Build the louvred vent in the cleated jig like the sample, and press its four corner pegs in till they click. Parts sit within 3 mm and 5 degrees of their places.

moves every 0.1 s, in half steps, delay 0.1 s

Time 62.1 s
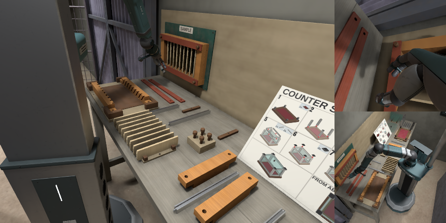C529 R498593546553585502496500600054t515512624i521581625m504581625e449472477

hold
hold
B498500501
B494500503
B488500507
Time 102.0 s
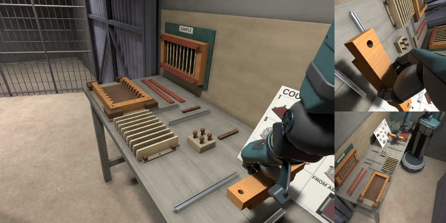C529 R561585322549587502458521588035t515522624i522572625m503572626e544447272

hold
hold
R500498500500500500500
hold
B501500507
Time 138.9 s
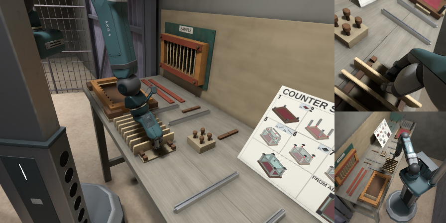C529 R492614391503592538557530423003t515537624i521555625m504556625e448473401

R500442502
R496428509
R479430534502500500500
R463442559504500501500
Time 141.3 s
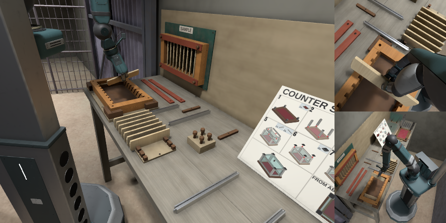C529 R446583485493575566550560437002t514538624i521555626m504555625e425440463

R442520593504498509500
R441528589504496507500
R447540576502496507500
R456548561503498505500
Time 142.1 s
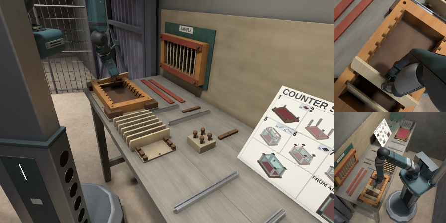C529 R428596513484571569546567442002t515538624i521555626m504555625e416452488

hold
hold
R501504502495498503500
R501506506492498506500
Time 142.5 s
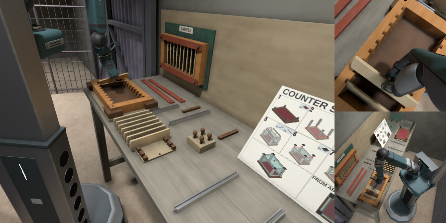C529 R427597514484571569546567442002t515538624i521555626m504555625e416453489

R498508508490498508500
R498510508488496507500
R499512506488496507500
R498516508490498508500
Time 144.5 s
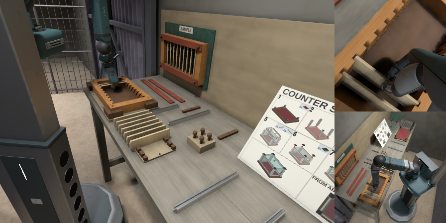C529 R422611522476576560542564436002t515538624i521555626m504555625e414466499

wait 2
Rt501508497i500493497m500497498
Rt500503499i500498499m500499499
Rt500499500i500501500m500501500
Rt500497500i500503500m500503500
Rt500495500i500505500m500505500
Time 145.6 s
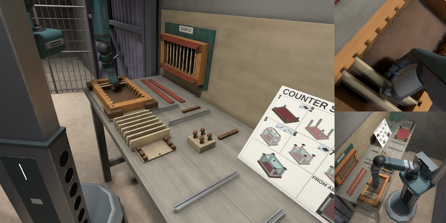C529 R422612522476576560542564436018t515530624i521564626m504563625e414466499

R507484489
R515466481
R519442472
R523428464500498498500
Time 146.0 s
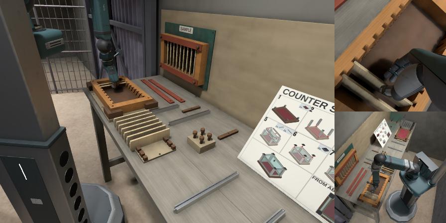C529 R424607520476576560542564436018t515530624i521564626m504564625e415463497

R533432448501500496500
R546448429501502494500
R553462418501502494500
R556472413502502492500
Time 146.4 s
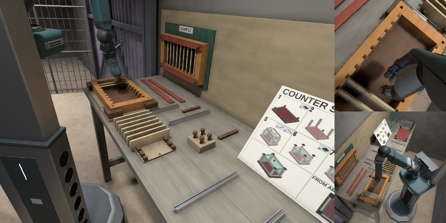C529 R432594507479576561544563436018t515530624i521564626m504564625e418450485

R555478410502502490500
R555482408500502490500
R558488407498504489500
R560494407498504489500
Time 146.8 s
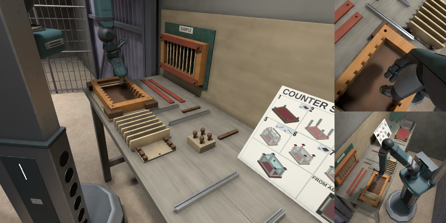C529 R444589489485577562547561436018t515530624i521564626m504564625e426445470

R556498407496502491500
R552498404494502490500
R547500400495502488500
R542500395495502488500
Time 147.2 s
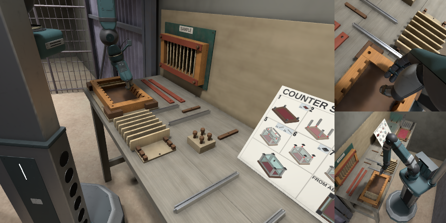C529 R455589470491580560550556434018t515530624i521564626m504564625e434444455

R534500393492502490500
R528500392490502489500
R525502391490500489500
R524504393490500491500
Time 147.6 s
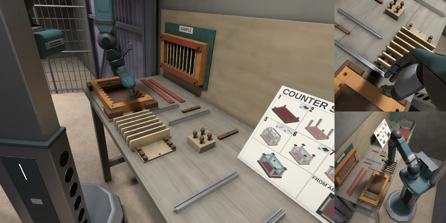C529 R462589448498583556553548430018t515530624i521564626m504564625e438445439

R530508394489500493500
R540510396489500493500
R548514403489500495500
R555518408491500496500
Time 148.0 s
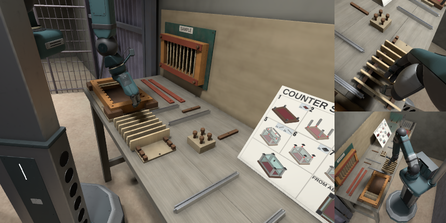C529 R470591427502587549556539427018t515530624i521564626m504564625e439447424

R559522411491500496500
R561522412491500496500
R553520416492498498500
R545516425492498498500
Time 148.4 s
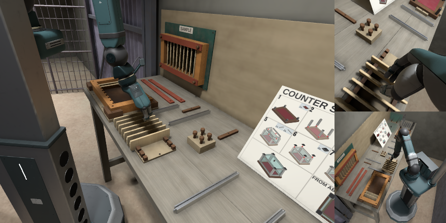C529 R482596409504590543557533425018t515530624i521564626m504564625e442453413

R533512440495500497500
R520508460497500497500
R509504480498500500500
hold
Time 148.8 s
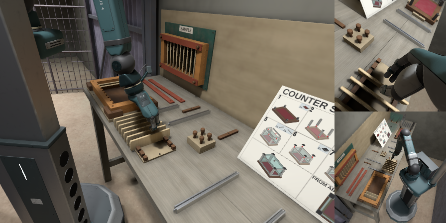C529 R489598398505592540557530424018t515530624i521564626m504564625e443458406

R499500498
hold
R500502500
R500516500
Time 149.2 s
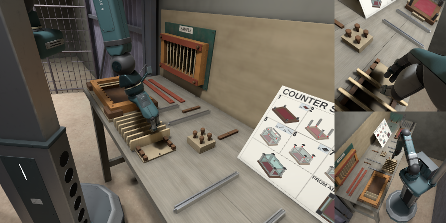C529 R489598397504592540557530424018t515530624i521564626m504564625e443458406

R498534500
R498550500
R499556498
R499546498
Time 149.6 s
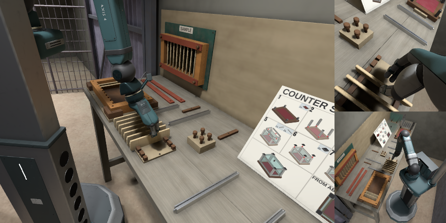C529 R489606397504592540557530424018t515530624i521564626m504564625e445463405

R498532500
R500522500
R500518500
R500510500
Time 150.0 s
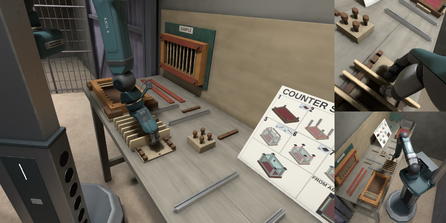C529 R489613397504592540557530424018t515530624i521564626m504564625e448471404

hold
hold
Rt500505500i500494500m500495500
hold
Ri500494500m500495500
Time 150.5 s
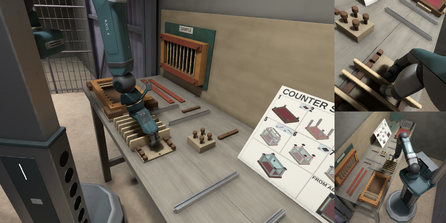C529 R489614397504592539557530424013t515533624i521561626m504561625e449472403

Rt500504500i500494500m500495500
Rt500504500i500494500m500495500
Rt500499500i500496500m500495500
Ri500499499
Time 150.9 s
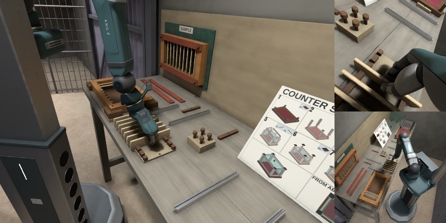C529 R489614397504592539557530424005t515535625i521555626m504556626e449472403

Rt501507498i500494498m500499499
Rt502514496i500493497m500499498
R500500500t502517495i499490497m501497498
R500498500t501515495i499490496
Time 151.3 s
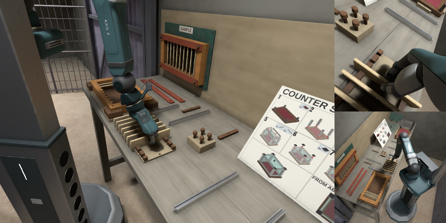C529 R489614397504592539557530424004t515536624i522554626m504555625e449472403

R500482500t501513496
R500462502
R497438503
R493424511
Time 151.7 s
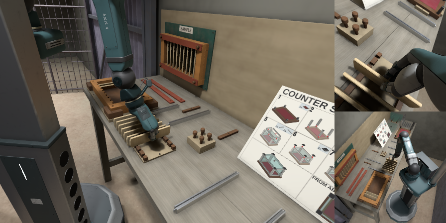C529 R488608397505592539557530424002t515537624i522554626m505555625e447468404

R476428537504500501500
R457444566506500499500
R443458581508502500500
R436468585508502500500
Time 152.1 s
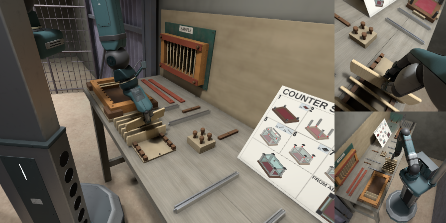C529 R482595406505591542557531424002t515537624i522554626m505555625e442454409

R436472587510500502500
R439474590510500502500
R448476596512502503500
R456480603514502503500
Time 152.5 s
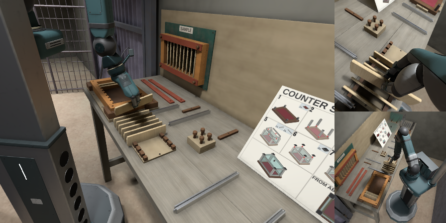C529 R469588424505588547556537426002t515537624i522554626m505555625e438446419

R470484608514500503500
R477488612513498505500
R478490614513498505500
R475492613513500507500
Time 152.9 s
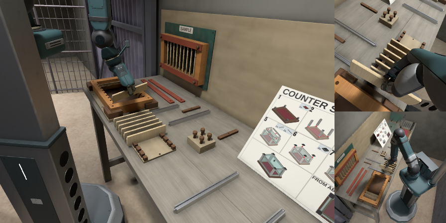C529 R462585446502583555555545430002t515537624i522554626m505555625e436442433

R469492612513500507500
R463492610510498509500
R457494609510498509500
R452498606510498509500t503513496m500495498
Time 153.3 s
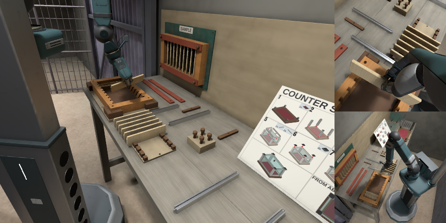C529 R455583468498578562553554434002t515537624i522554626m505555625e432440449

R446502604508498508500
R442508601508498510500
R441518599506498510500
R440528594506496510500
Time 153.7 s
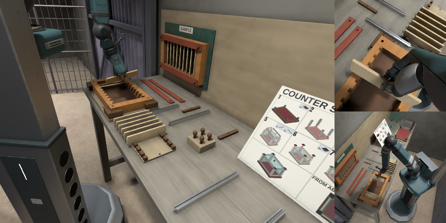C529 R444584489492574566549561438002t515537624i522554626m504555625e425440464

R445542581504496507500
R455550567505498505500
R468548546503500505500
R481538526
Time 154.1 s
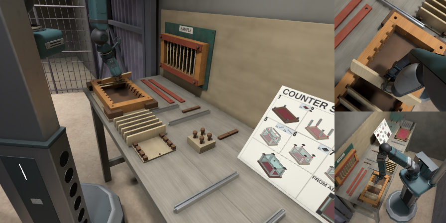C529 R433593504487572568547565441002t515537624i522554626m504555625e421448480

R491522510
hold
hold
hold
R499504504497502503500
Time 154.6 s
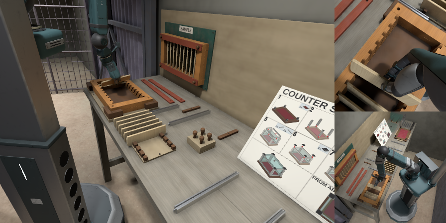C529 R432597506487571569547566441002t515537624i522554626m504555625e421453485

R497510505494506507500
R496516507494506509500
R496520507494506509500
R496520507
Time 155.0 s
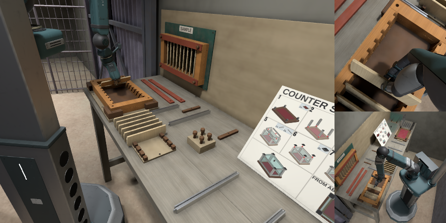C529 R431599507486573567542566437002t515537624i522554626m504555625e421454486

R497518505
R497516503
R497512503
R497508503
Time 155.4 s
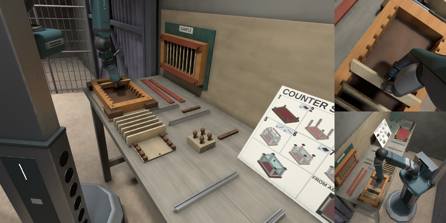C529 R430603508485574566540566436002t515537624i522554626m504555625e421458489

R497508505
R496510507
R496510507
R494512509500502500500
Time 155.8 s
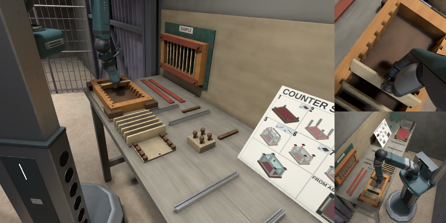C529 R430605510485573566540566436002t515537624i522554626m504555625e421460490

R491514510
R491518512500500500500
R492522517
R490522516502500500500
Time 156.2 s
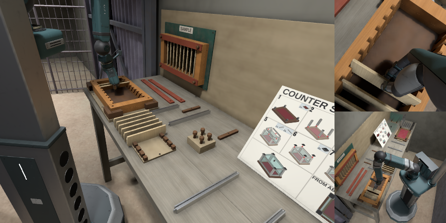C529 R428608512485573566539566436002t515537624i522554626m504555625e420463493

R490520514
hold
R498504501
hold
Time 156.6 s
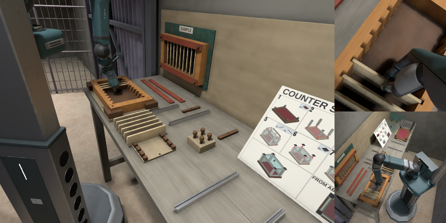C529 R427612515485573567539567436002t515537624i522554626m504555625e419467496

hold
Rt502510497i499493498m500496498
Rt501503499i500498499m500499499
Rt500499500i500501500m500501500
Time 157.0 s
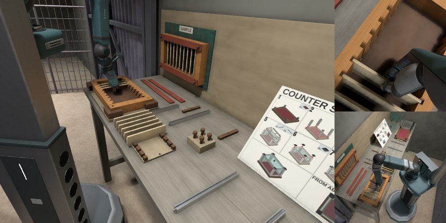C529 R426612515485573567539567437002t515537624i522554626m504555625e419467496

Rt500497500i500503500m500503500
Rt500495500i500505500m500505500
Rt500493500i500509499m500508500
Rt500496500i500507499m500506500
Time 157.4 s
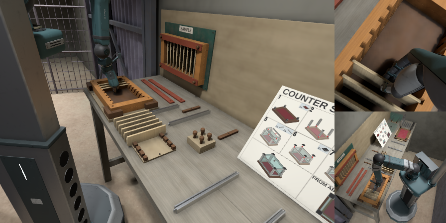C529 R426612515485573567539567437009t515534624i522557626m504558625e419467496

Rt500499500i499504500m500503500
R500498498
R507484489
R515464479498500500500i500499500
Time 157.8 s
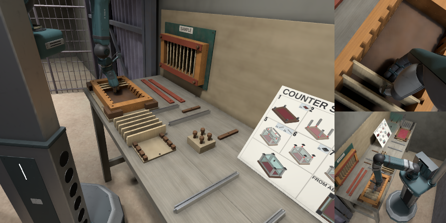C529 R426612515485573567539567437019t515530624i521564626m504564625e419467496

R522440470499498498500
R525422463
R538428443499500496500
R551446426499502494500
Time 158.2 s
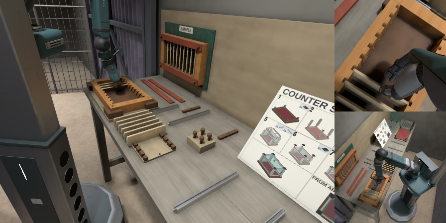C529 R431600509485573566540566436018t515530624i521563626m504564625e420455487

R558462415500500492500
R561472410498500489500
R560480406497500489500
R558486405497500489500
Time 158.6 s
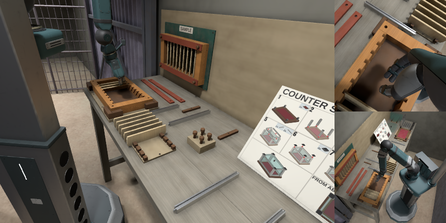C529 R442591492490575566544563436018t515530624i521563626m504564625e427447471

R557492401495500488500
R554496398493502488500
R548500394492502490500
R543500393490500489500
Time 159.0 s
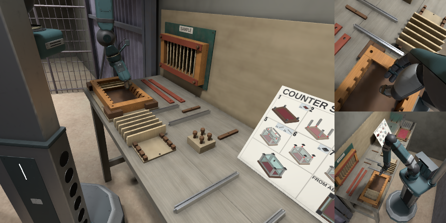C529 R454589472496578563549556433018t515530624i521563626m504564625e434445455

R535500389488500489500
R530502386488500489500
R528504385488500491500
R531506388485498492500
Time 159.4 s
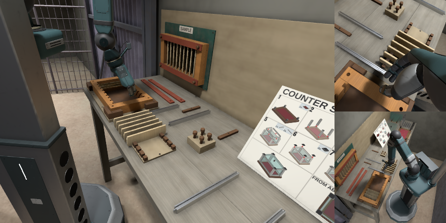C529 R462589450502582557553548430018t515530624i521563626m504564625e439445438

R537512392485498494500
R546516396487498495500
R555522402487498495500
R558524407488498497500
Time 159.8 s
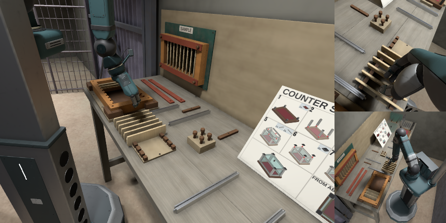C529 R470591427505587549556538426018t515530624i521563626m504564625e440448423

R556524413490498498500
R548522419490498498500
R536516437
R523510456496500499500
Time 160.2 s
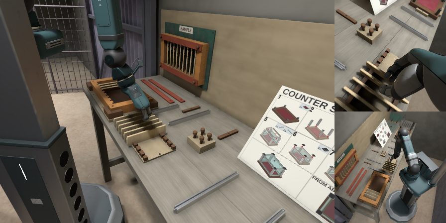C529 R482597409506590543558532425018t515530624i521563626m504564625e443455412

R510504476
hold
hold
hold
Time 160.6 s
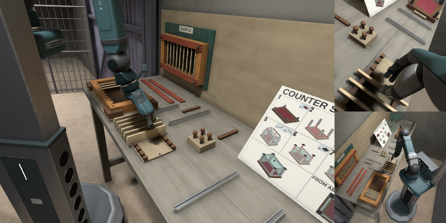C529 R485598404506591541558530424018t515530624i521563626m504564625e443457409

R500518500
R500536500
R500550500
R498554500
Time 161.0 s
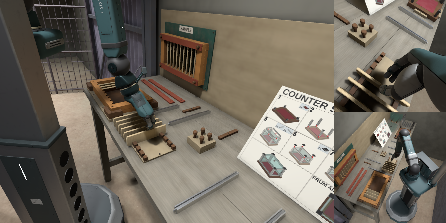C529 R485602404506591541558530424018t515530624i521563626m504564625e445460408

R498546500
R498534500
R498524500
R500518498
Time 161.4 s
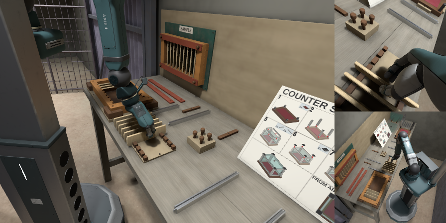C529 R485611404506591541558530424018t515530624i521563626m504564625e449469407

R500508498
hold
hold
R500500500
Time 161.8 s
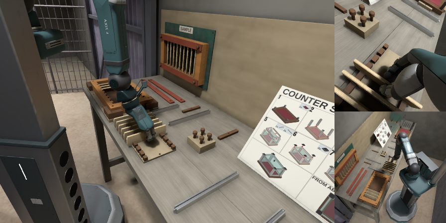C529 R485614403506591541558530424018t515530624i521563626m504564625e449471406

Rt500505500i500494500m500495500
hold
Rt500505500i500494500m500494500
Rt500505500i500493500m500494500
Rt500505500i500494500m500494500
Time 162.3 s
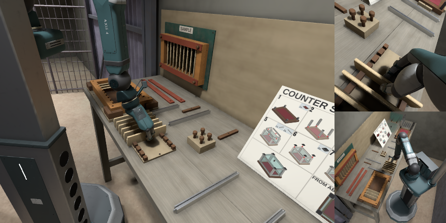C529 R485614403506591541558530424008t515535624i521557626m504559626e449471406

Rt500500499i500498499m500494500
Rt500505498i500495498m500499499
Rt501511496i499493497m500498498
Rt501516495i499491497m500497497
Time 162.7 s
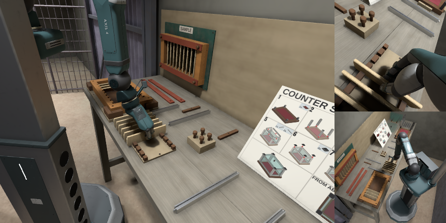C529 R485614403506591541558530424005t515534625i521554626m504554626e449471406

Ri499490497
R500498502i499490496
R500482502i499489496
R500464502
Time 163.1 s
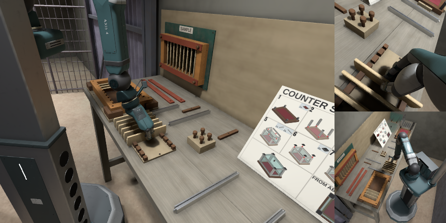C529 R485614403506591541558530424003t515536624i521554626m504555625e449471406

R498440501
R494426509
R480428532502500500500
R461438558506500501500
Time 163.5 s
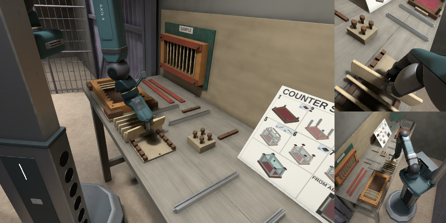C529 R484602404507591541558530424002t515537624i521554626m504555625e445460408

R447452576508500500500
R439462582508502500500
R442470587510502502500
R449472592512500503500
